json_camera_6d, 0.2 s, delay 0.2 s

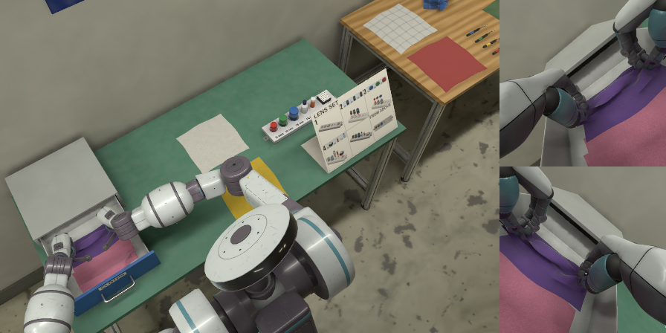R -556 241 1868, -6 41 91, -71 -65 25, 0, tips 21 51 152, 29 68 154, 6 66 154. L -703 336 1815, -6 41 91, 47 82 -34, 0, tips 22 -52 151, 30 -70 155, 6 -66 152. Base. Camera 1742, -5 -53 -85
{"right": {"position": [-0.556, 0.241, 1.868], "rotation": [-0.697, 0.635, -0.332, -0.714, -0.654, 0.249], "gripper": 0.000, "thumb": [0.021, 0.051, 0.152], "index": [0.029, 0.068, 0.154], "middle": [0.006, 0.066, 0.154]}, "left": {"position": [-0.703, 0.336, 1.815], "rotation": [0.882, -0.404, 0.242, 0.467, 0.817, -0.338], "gripper": 0.000, "thumb": [0.022, -0.052, 0.151], "index": [0.030, -0.070, 0.155], "middle": [0.006, -0.066, 0.152]}, "base": [0.000, 0.000, 0.000]}

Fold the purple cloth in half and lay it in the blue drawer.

{"right": {"position": [-0.561, 0.229, 1.858], "rotation": [-0.696, 0.637, -0.329, -0.717, -0.642, 0.272], "gripper": 0.000, "thumb": [0.023, 0.069, 0.145], "index": [0.029, 0.055, 0.149], "middle": [0.006, 0.061, 0.151]}, "left": {"position": [-0.709, 0.324, 1.806], "rotation": [0.886, -0.401, 0.232, 0.461, 0.814, -0.354], "gripper": 0.001, "thumb": [0.024, -0.067, 0.145], "index": [0.030, -0.057, 0.149], "middle": [0.006, -0.066, 0.152]}, "base": [0.000, 0.000, 0.000]}
